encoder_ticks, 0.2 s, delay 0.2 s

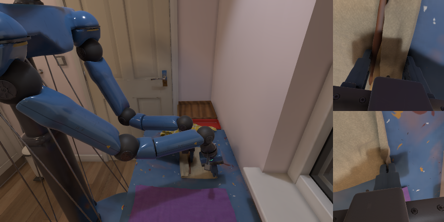R joints -20 34 58 -6 -78 -67, 657 -32 848, 26 -1 -97, 96 -5 26, 2. L joints -19 18 83 0 -100 -71, 520 69 835, 0 0 -100, -100 0 0, 58. Torso joints 708. Base. Camera 494 -612 1504, -7 87 -48, 100 6 -5
1823,2433,2705,1980,1165,1288,2,1836,2247,2990,2045,907,1238,58,708,0,0,2048

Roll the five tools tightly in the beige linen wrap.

1823,2433,2705,1980,1165,1288,4,1835,2240,3001,2045,904,1239,50,708,0,0,2048
